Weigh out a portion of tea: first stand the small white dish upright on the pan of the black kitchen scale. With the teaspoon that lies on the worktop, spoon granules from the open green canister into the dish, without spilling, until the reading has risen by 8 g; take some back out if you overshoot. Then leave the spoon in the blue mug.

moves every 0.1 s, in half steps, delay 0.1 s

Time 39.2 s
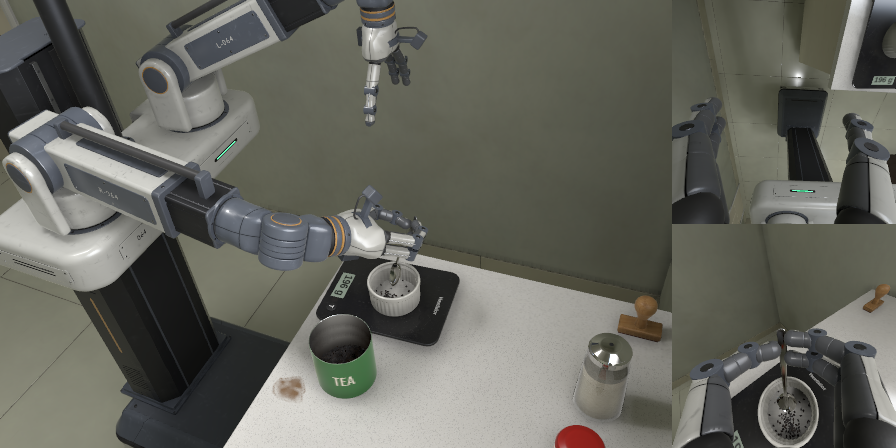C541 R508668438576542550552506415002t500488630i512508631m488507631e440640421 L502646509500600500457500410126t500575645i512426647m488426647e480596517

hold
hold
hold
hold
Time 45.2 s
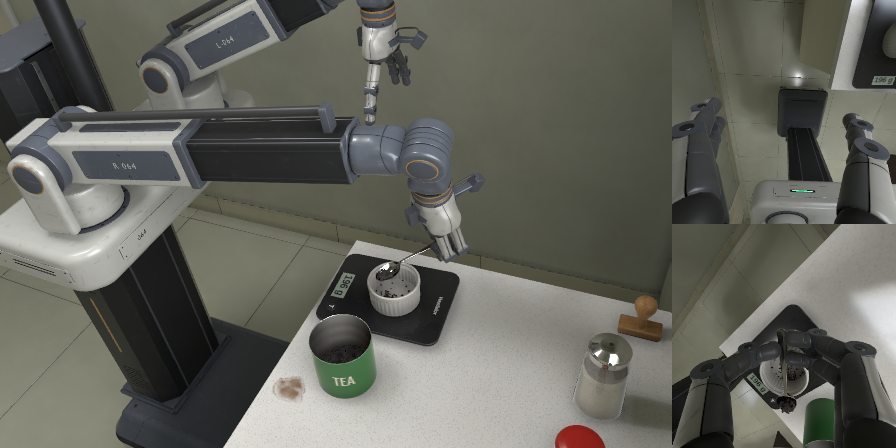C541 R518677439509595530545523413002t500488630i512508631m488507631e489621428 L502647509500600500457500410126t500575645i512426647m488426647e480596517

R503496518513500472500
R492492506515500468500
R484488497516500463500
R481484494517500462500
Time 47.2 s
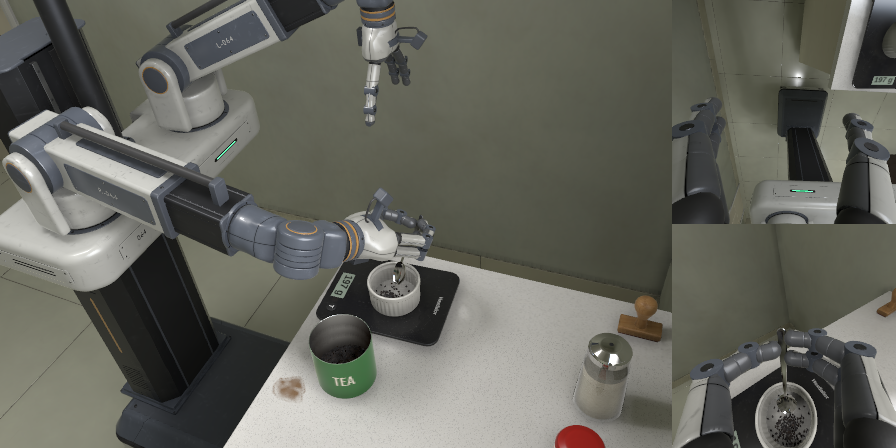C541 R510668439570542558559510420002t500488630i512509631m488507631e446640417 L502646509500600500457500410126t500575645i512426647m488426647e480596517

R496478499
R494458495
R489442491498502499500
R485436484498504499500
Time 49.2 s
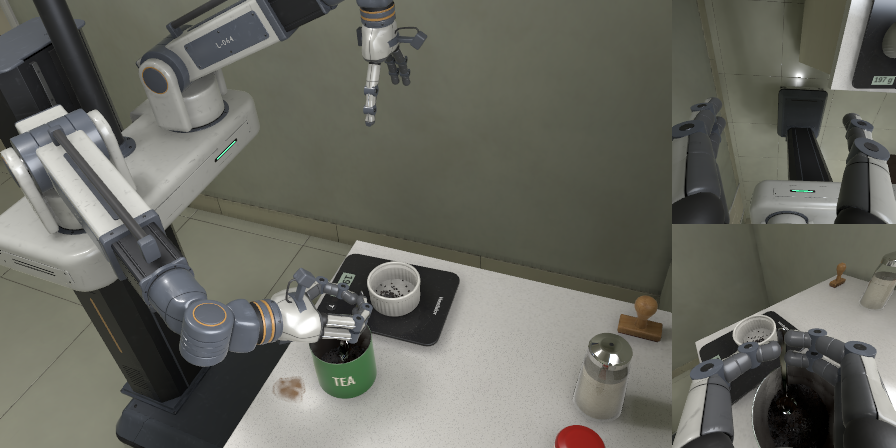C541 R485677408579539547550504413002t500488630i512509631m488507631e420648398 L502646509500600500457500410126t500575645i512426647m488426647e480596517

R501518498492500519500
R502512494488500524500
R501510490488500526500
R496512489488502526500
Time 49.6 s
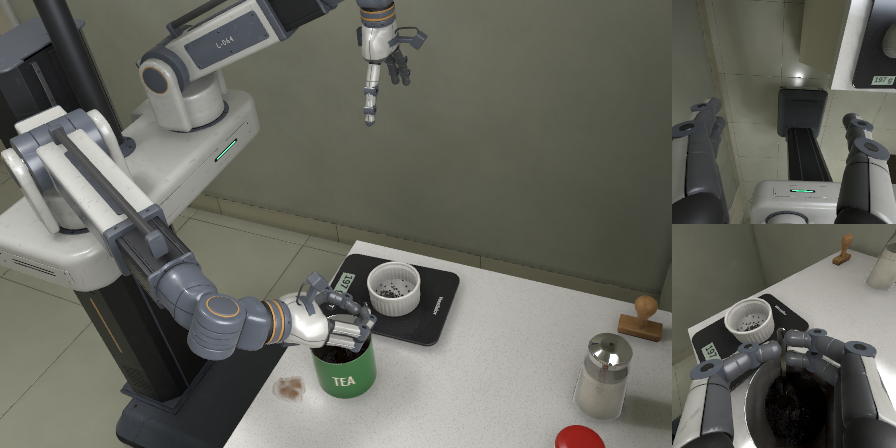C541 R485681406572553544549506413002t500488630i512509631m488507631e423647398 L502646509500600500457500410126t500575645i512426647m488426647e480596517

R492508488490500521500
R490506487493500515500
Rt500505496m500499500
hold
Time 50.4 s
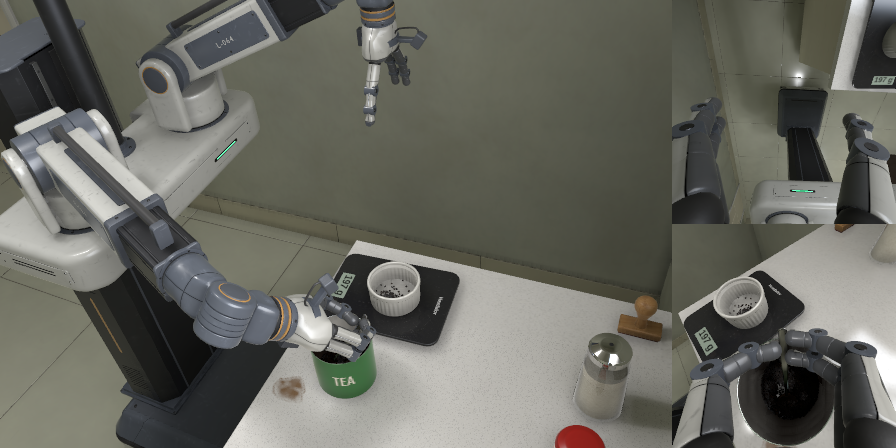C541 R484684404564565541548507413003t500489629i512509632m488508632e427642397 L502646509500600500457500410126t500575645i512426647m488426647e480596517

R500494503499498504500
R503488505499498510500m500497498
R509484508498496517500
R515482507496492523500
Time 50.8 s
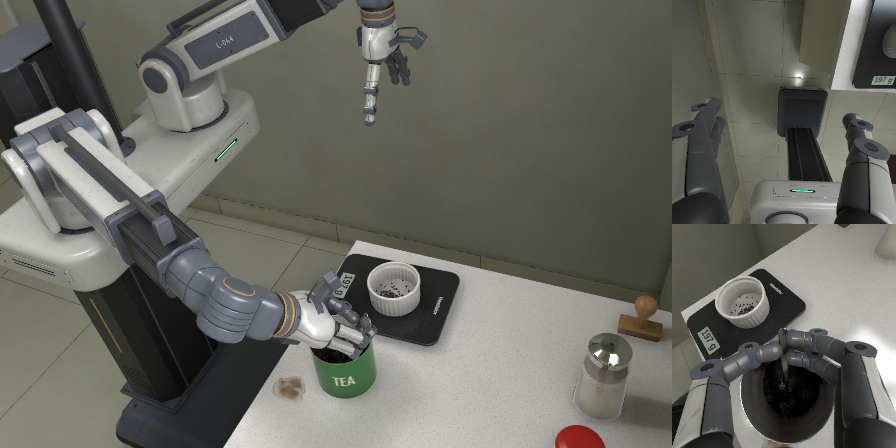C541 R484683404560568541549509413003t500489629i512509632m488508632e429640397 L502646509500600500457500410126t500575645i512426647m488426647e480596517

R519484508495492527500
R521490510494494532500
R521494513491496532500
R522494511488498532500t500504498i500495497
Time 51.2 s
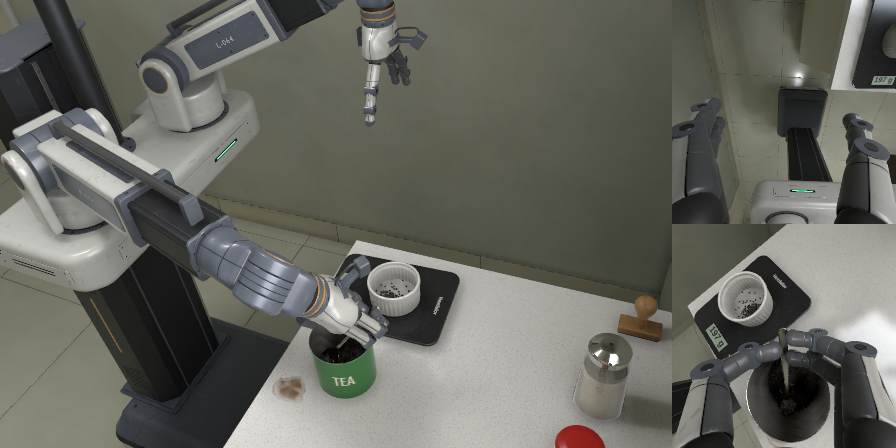C541 R488681406542581541550516415002t500489629i512509632m488508632e441633397 L502646509500600500457500410126t500575645i512426647m488426647e480596517

R522494511488500532500
R524494512488500529500
R524492512487500528500
R521486513487500528500
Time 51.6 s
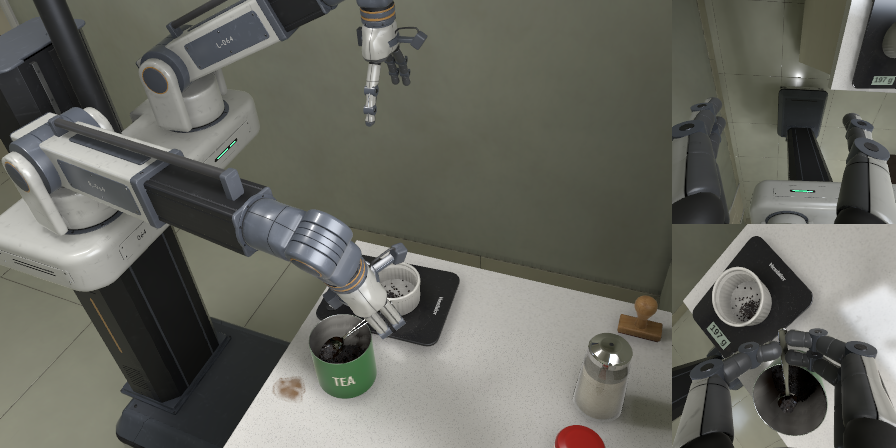C541 R493681408522592533547520414003t500489629i512509632m488508632e456627401 L502646509500600500457500410126t500575645i512426647m488426647e480596517

R516480509489500525500
R510476503492500519500
R509476505494500513500
R512476513496500507500
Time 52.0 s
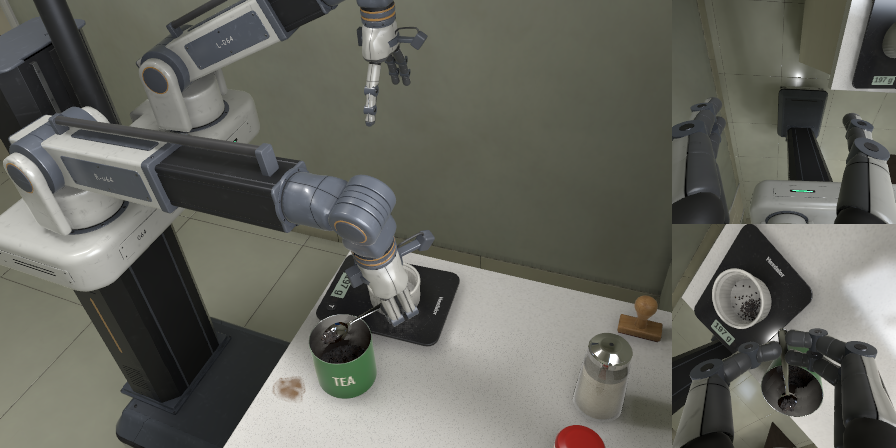C541 R496677409506596526543521412003t500489629i512509631m488508632e469621405 L502647509500600500457500410126t500575645i512426647m488426647e480596517

R521484531
R529494546
R540500564t500503498m500496497
R550502574
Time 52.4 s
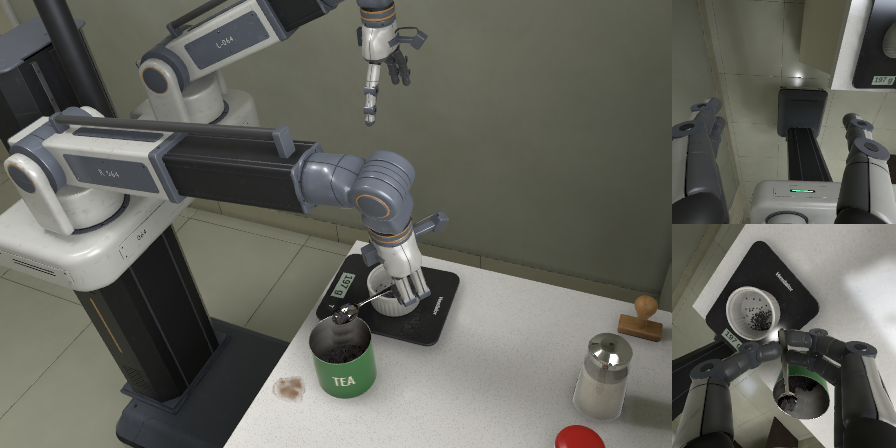C541 R501675416504597525542521412003t500489629i512509631m488508632e475618411 L502646509500600500457500410126t500575645i512426647m488426647e480596517

R553502580501500498500
R550504580502500494500
R545506573505500491500
R541506566505500488500
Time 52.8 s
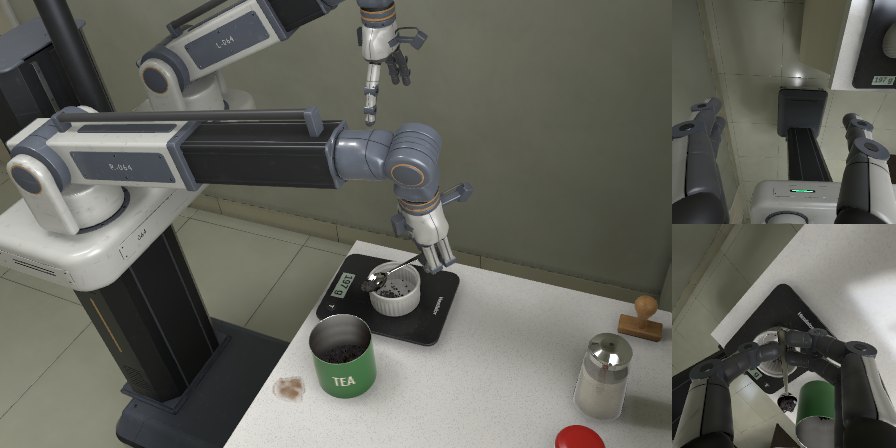C541 R513676433506596526543521412003t500488629i512509631m488508632e484619424 L502647509500600500457500410126t500575645i512426647m488426647e480596517

R531504553506500484500
R519502540510500479500
R506498524512500474500
R495494509515500468500
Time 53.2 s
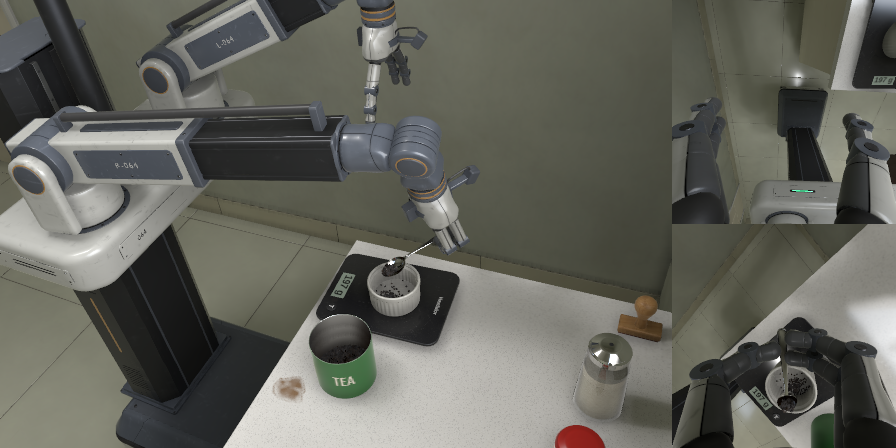C541 R519678444518593531546520413003t500488629i512509631m488508632e485622432 L502647509500600500457500410126t500575645i512426647m488426647e480596517

R486488498517500465500
R480486493517500462500
R478482492517500462500
R475478489517500462500
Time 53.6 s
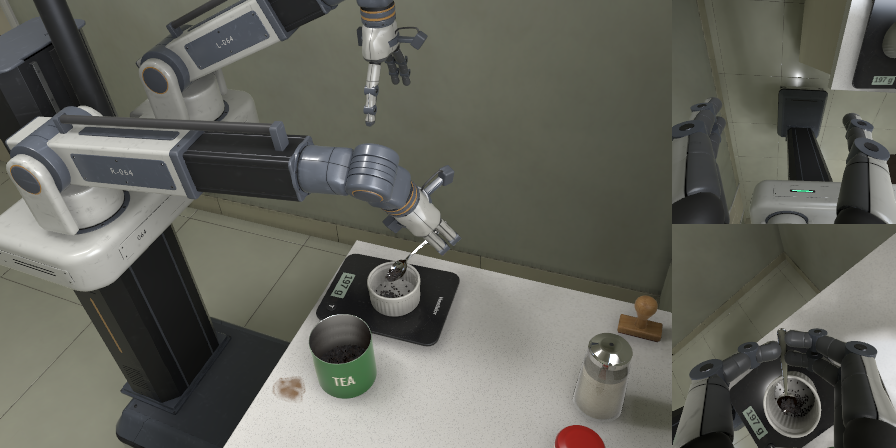C541 R517675443541581542551517416003t500488629i512509631m488508631e471626428 L502647509500600500457500410126t500575645i512426647m488426647e480596517

R474476488518500460500
R471476488518500460500
R471478488517500462500
R472482489517500465500
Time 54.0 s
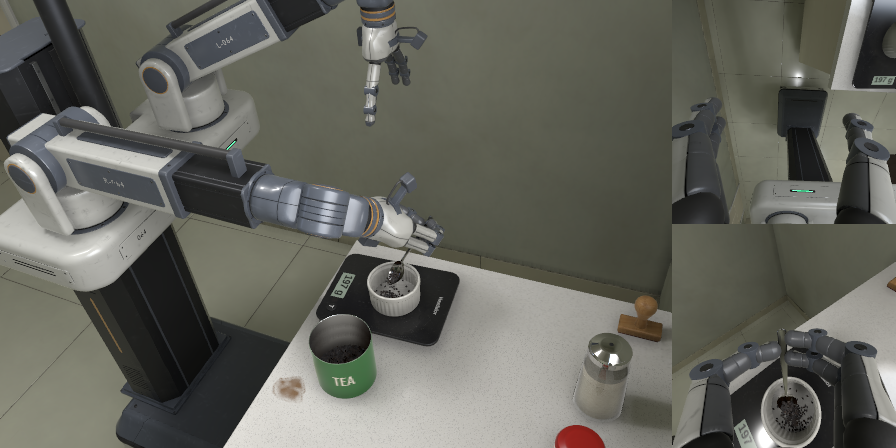C541 R512670441562560551555513418003t500488629i512509631m488507631e454633423 L502646509500600500457500410126t500575645i512426647m488426647e480596517

R477486490515500470500
R482490493510500479500
R489494498505500488500
hold
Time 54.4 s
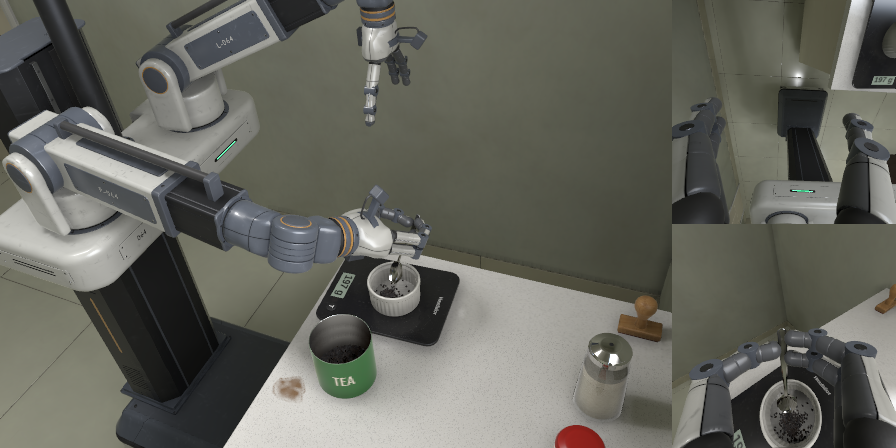C541 R508668439572542555557509418003t500488629i512509631m488507631e443640419 L502646509500600500457500410126t500575645i512426647m488426647e480596517

R497498500
Rt500503499
hold
hold
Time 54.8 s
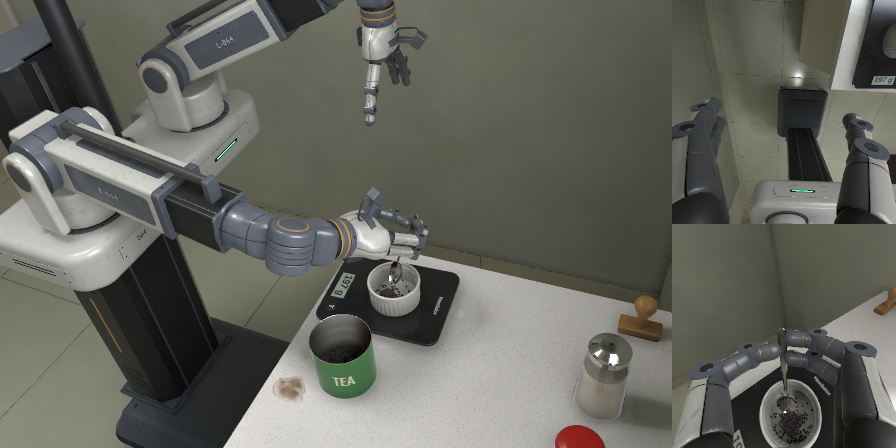C541 R508668439572541555557509418003t500488630i512509631m488507631e442640419 L502646509500600500457500410126t500575645i512426647m488426647e480596517

hold
R496478499500500497500
R494456495
R488438487501502496500
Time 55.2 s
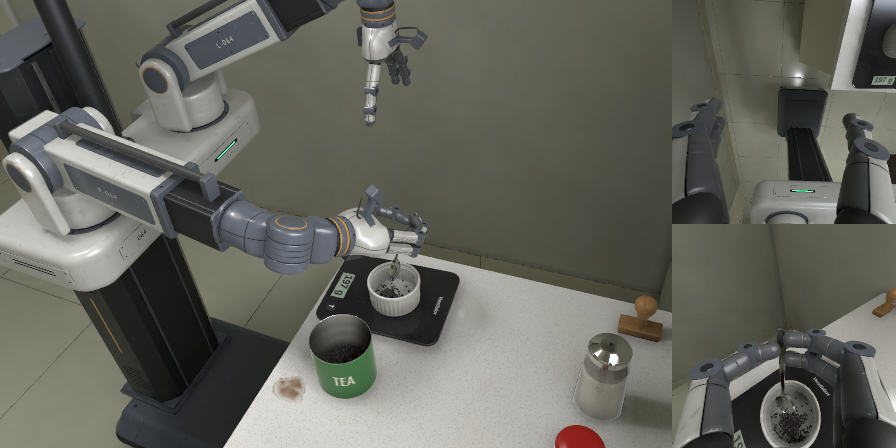C541 R508665439573540555557508418002t500488630i512507630m488506630e442640419 L502647509500600500457500410126t500575645i512426647m488426647e480596517

R481432476501504493500
R468440454502508489500t500505497i500498500m500499499
R455456435503508484500
R445472419504510483500
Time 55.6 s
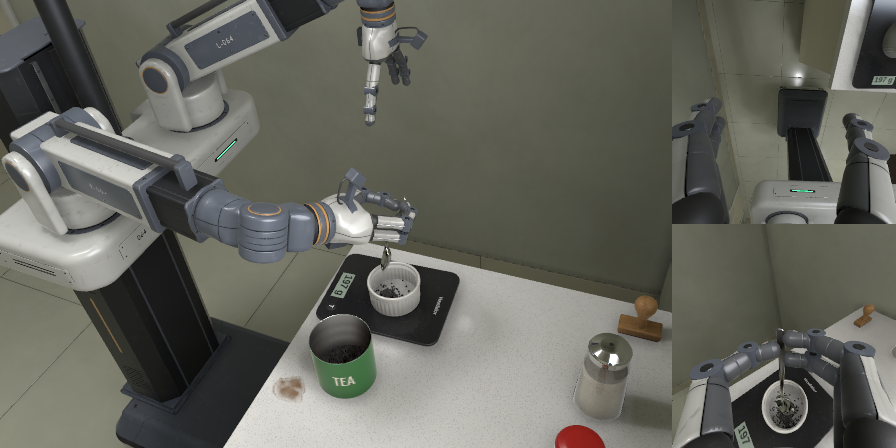C541 R503652431577535552554506416002t500488631i512507630m488506630e437631416 L502647509500600500457500410126t500575645i512426647m488426647e480596517

R444482412504510483500
R444490412504510483500
R448496416503510484500
R458510435502508489500
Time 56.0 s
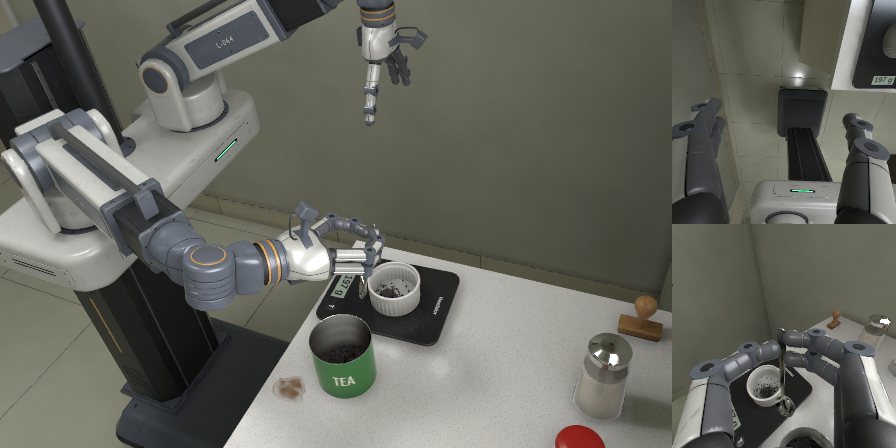C541 R491649412585523547548502412002t500488631i512508631m488506630e424634404 L502646509500600500457500410126t500575645i512426647m488426647e480596517

R471530457501506493500
R486556480501502496500
R494578492
R498588499
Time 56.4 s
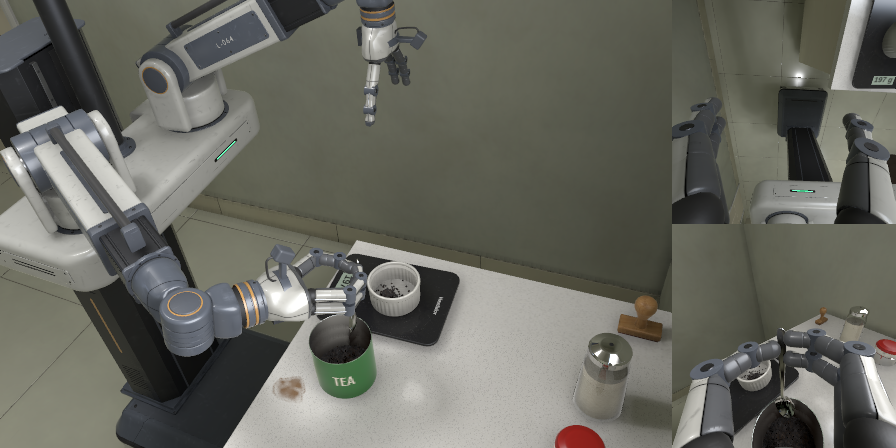C541 R486658404588518545546500411002t500488631i512508631m488506630e417642397 L502646509500600500457500410126t500575645i512426647m488426647e480596517

R499584502
R500566503
R500546503499500504500
R500526503495500512500
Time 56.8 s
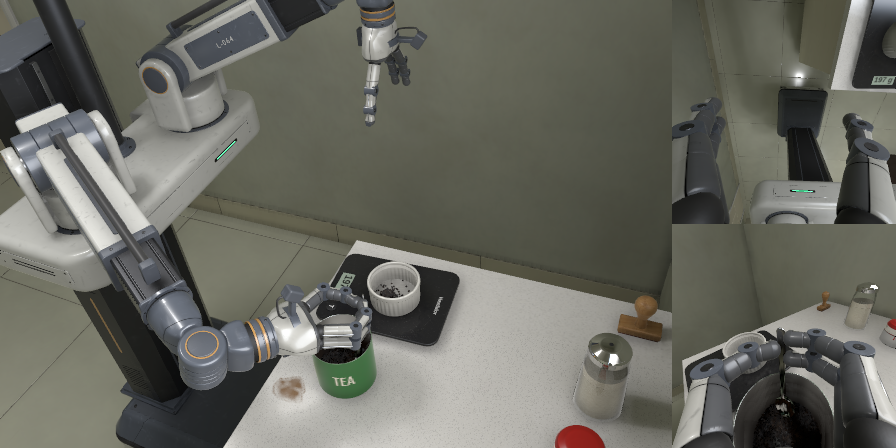C541 R486674404588518545545500411002t500488631i512508631m488506630e417656396 L502646509500600500457500410126t500575645i512426647m488426647e480596517

R500514503490500521500
R502508504488500526500t500505496m500499500
R502508504487500528500
R500508503485500530500
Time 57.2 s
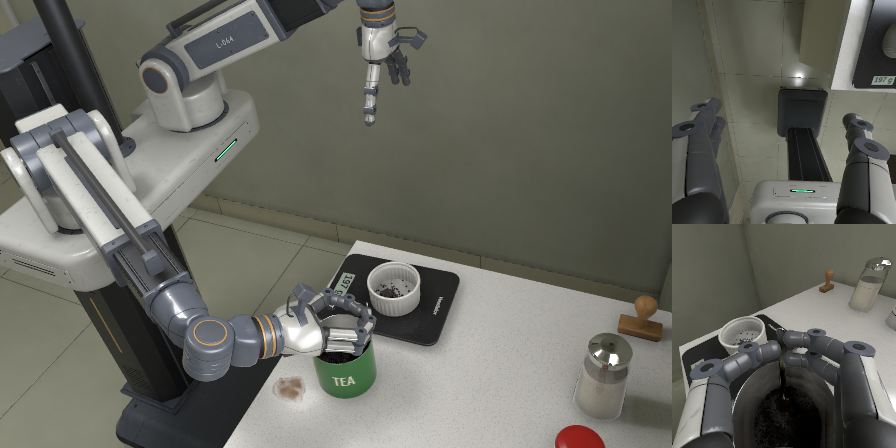C541 R487679404583534543546502411002t500488631i512508631m488507630e419654397 L502646509500600500457500410126t500575645i512426647m488426647e480596517

R499508502485500532500
R493512502487502531500
R490514502487502528500
R489510501488500524500
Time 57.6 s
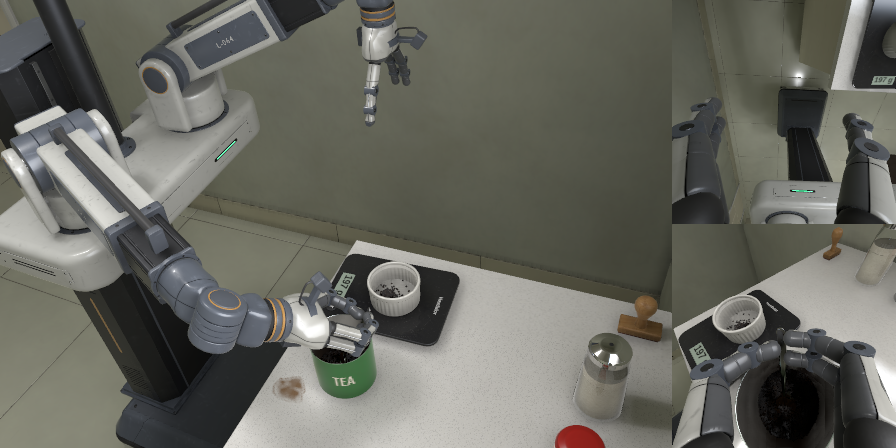C541 R486682405573556538544503410002t500488630i512508631m488507631e424646399 L502646509500600500457500410126t500575645i512426647m488426647e480596517

R487508497492500519500
R491504498495500512500
hold
hold
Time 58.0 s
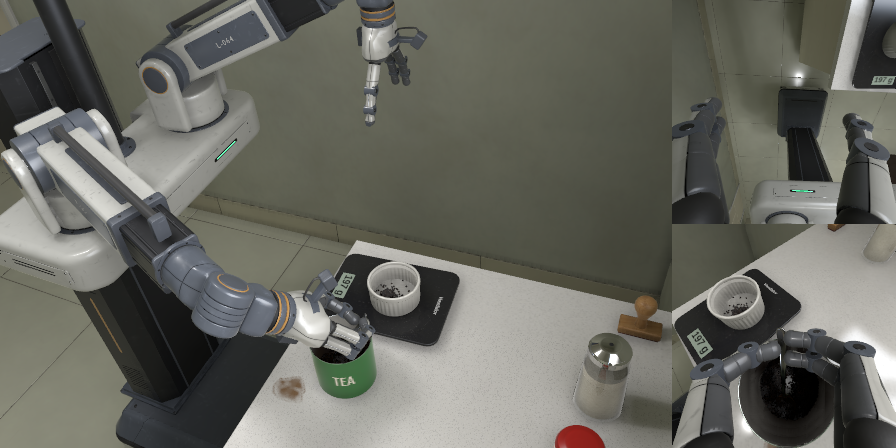C541 R484684404566567535544503410002t500488630i512508631m488507631e426642401 L502646509500600500457500410126t500575645i512426647m488426647e480596517

hold
hold
R503492503498498506500
R506486505497498513500
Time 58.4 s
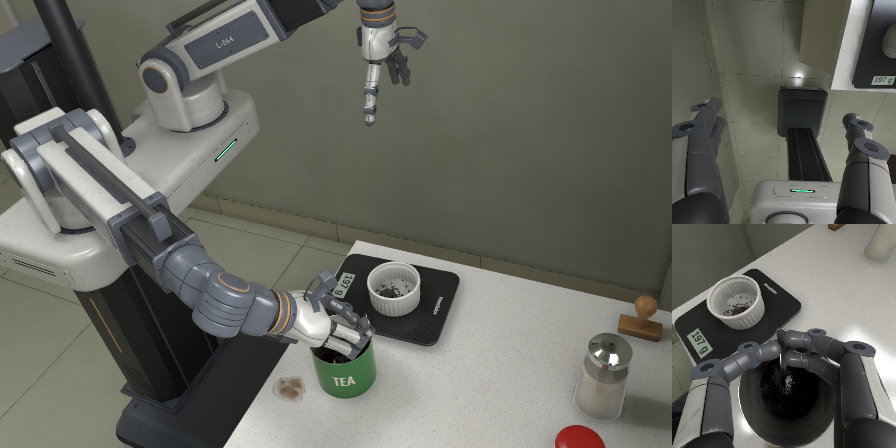C541 R484684404566567535544503410002t500488630i512508631m488507631e426642401 L502646509500600500457500410126t500575645i512426647m488426647e480596517

R512482508494498519500
R516482509492498525500
R521486510491498529500
R521490510490498531500
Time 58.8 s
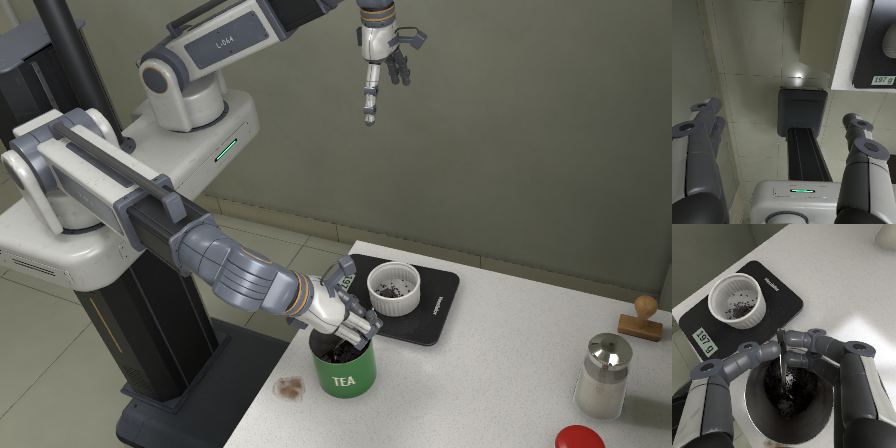C541 R487682405553578532545506411002t500488630i512508631m488507631e434635402 L502646509500600500457500410126t500575645i512426647m488426647e480596517

R522492511487498531500
R521492513487498531500
R524492512488500529500
R522492511487500528500
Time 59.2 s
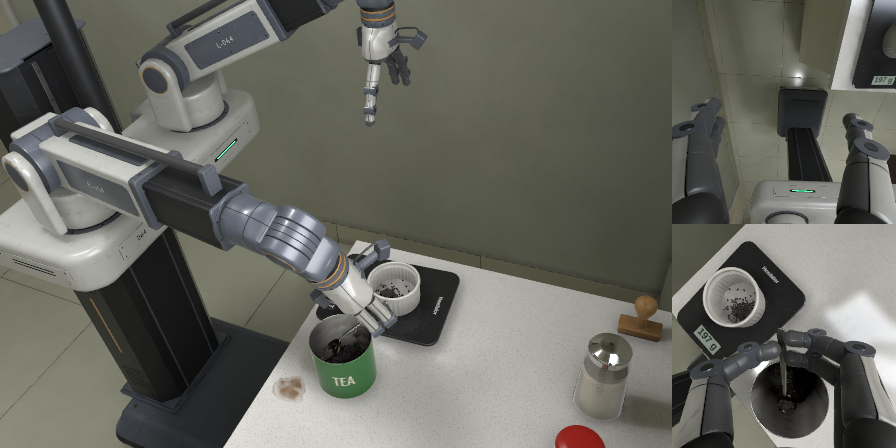C541 R491681407533591525545508411002t500488630i512508631m488507631e448627406 L502646509500600500457500410126t500575645i512426647m488426647e480596517

R521486510487500528500
R518482510488500526500
R513478506490500521500
R509474505494500513500
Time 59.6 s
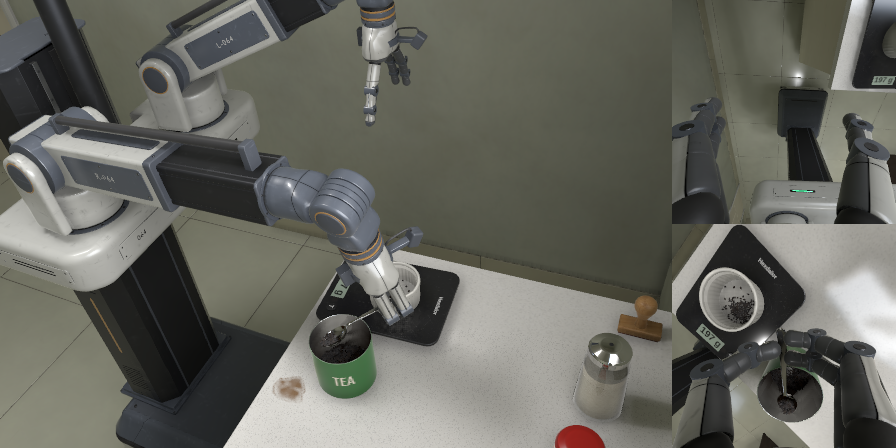C541 R495679409515597517543509410002t500488630i512508631m488507631e463622411 L502647509500600500457500410126t500575645i512426647m488426647e480596517

R509476511496500507500
R517484523
R529492540
R537498555
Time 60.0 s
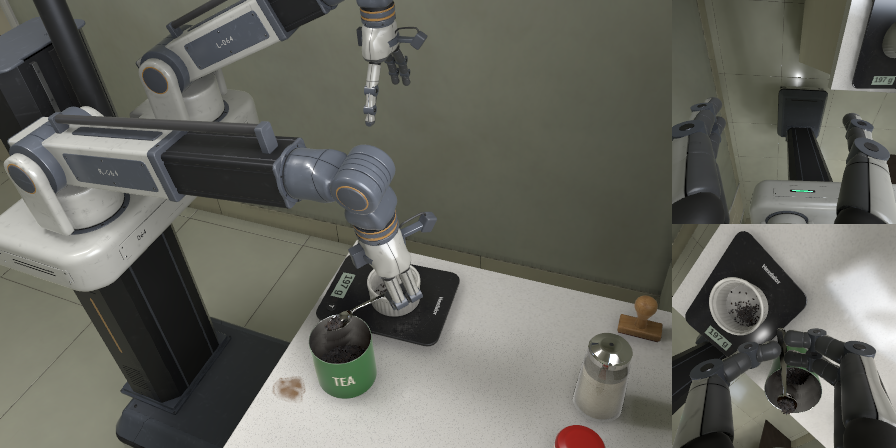C541 R499675412510598515542509410002t500488630i512508631m488507631e469618414 L502646509500600500457500410126t500575645i512426647m488426647e480596517

R546500569
R551500575t500505496m500499500
R551502578503500497500
R548506576504500493500
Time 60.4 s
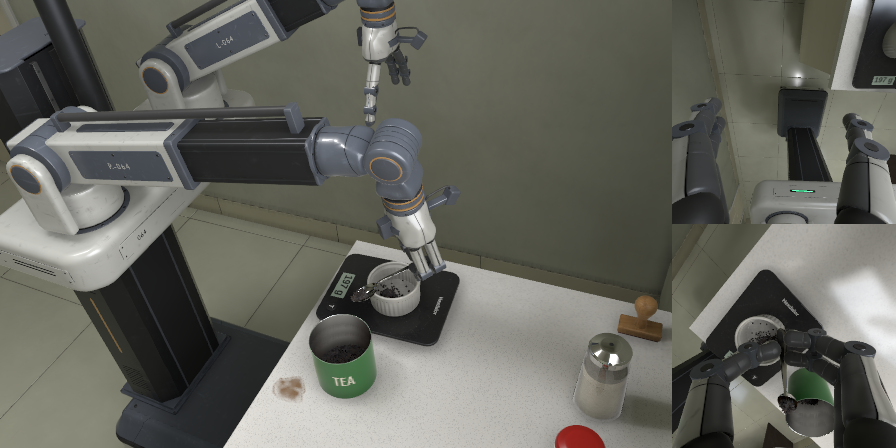C541 R509675427510598514542509410002t500488630i512508631m488507631e478618425 L502647509500600500457500410126t500575645i512426647m488426647e480596517

R542508568505500488500
R536506557506500487500
R525502542507500482500
R512500529511500478500
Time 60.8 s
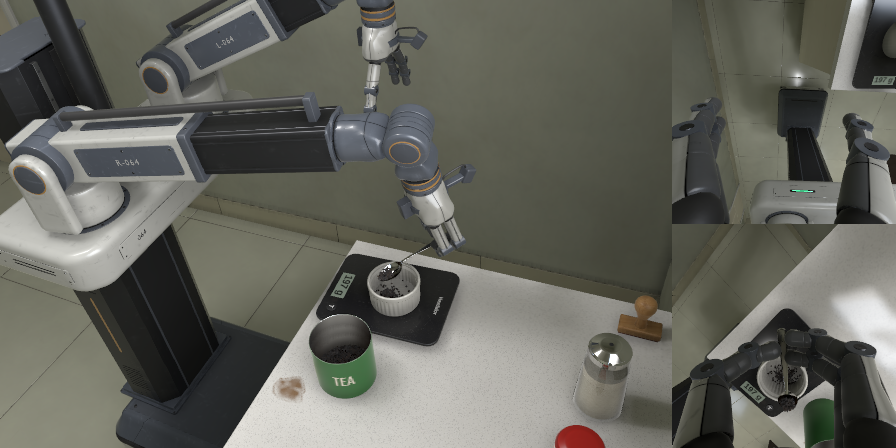C541 R519677441518597518543509410002t500489630i512509631m488508632e483620436 L502647509500600500457500410126t500575645i512426647m488426647e480596517

R498496514515500470500
R490490502516500466500
R483486496516500463500
R478484492517500462500
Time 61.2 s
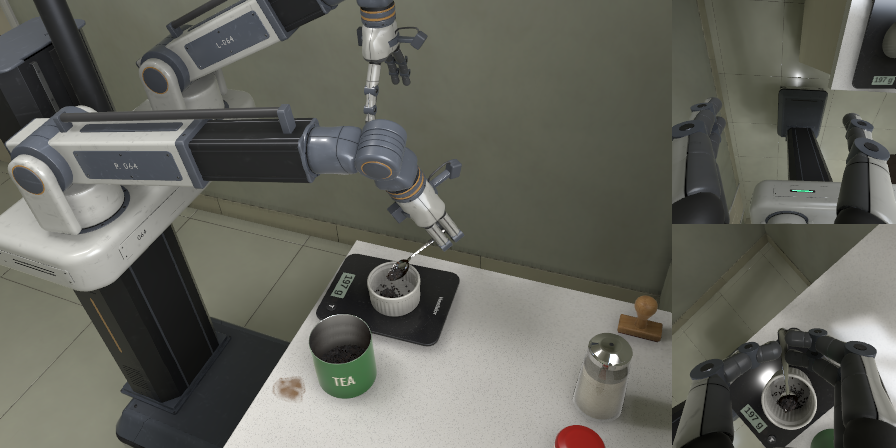C541 R519676443538588528545508411002t500489629i512509632m488508632e474624435 L502647509500600500457500410126t500575645i512426647m488426647e480596517

R475482489517500462500
R472478489517500462500
R471476488517500462500t500504498i500495498m500497498
R469478487517500462500
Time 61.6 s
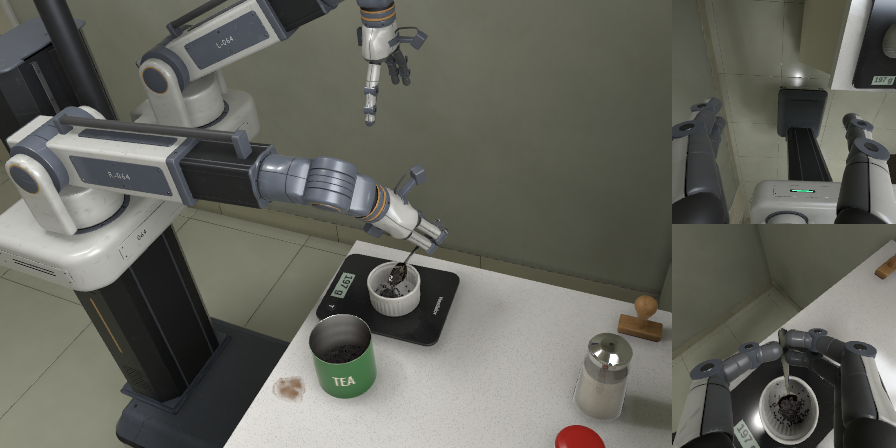C541 R514672442561570537547506412002t500489629i512509632m488508632e456629430 L502646509500600500457500410126t500575645i512426647m488426647e480596517

R469480487518500463500
R471484488516500466500
R477488490511500475500
R484492494507500482500
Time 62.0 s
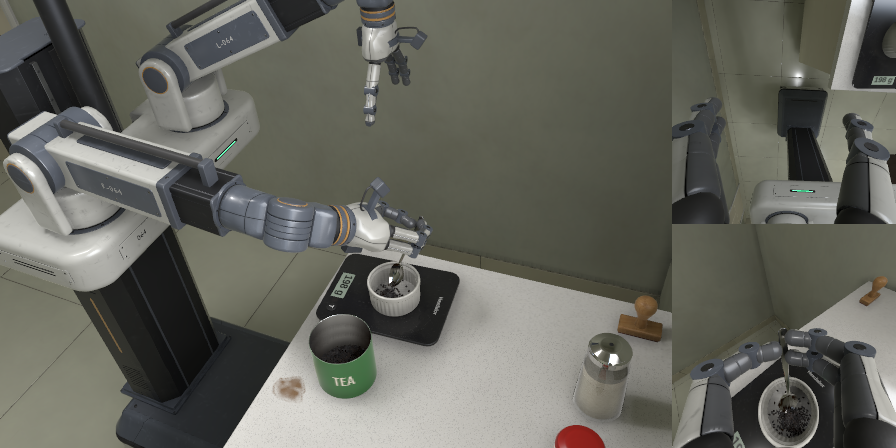C541 R509668439576547544548504412002t500489629i512509632m488508632e442637425 L502646509500600500457500410126t500575645i512426647m488426647e480596517

R491496498505500491500
hold
hold
Rt500503499i500495497m500496497
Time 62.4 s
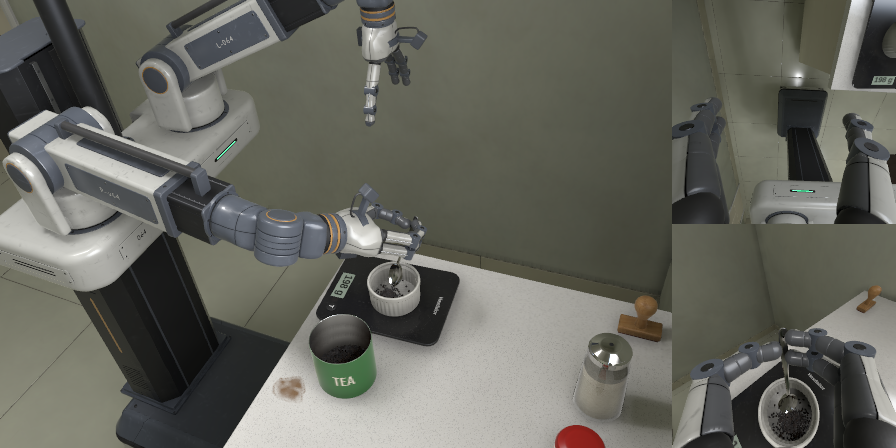C541 R508668438579541545548504413002t500489629i512509632m488508632e438640424 L502646509500600500457500410126t500575645i512426647m488426647e480596517

hold
hold
R496478499500500497500
R494456495500498497500
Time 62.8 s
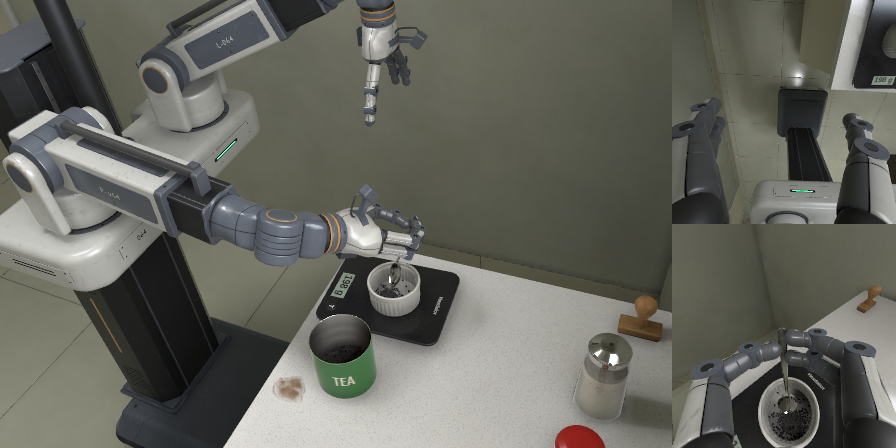C541 R507667438579542545548504413002t500489630i512509632m488508632e438640424 L502646509500600500457500410126t500575645i512426647m488426647e480596517

R489438488500498497500
R484432479500498494500
R473442458501498493500
R464458435502496491500
